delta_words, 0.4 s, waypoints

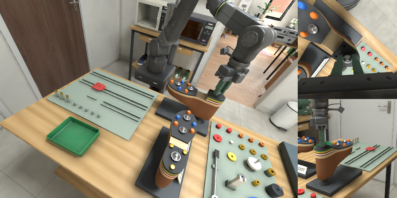R 359 315 454, -1 100 0, 95 1 32, 22. Base. Camera 541, 10 66 74, 99 -15 0

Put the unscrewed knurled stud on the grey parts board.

R left 2 tipaway 0 close 22 B500500500
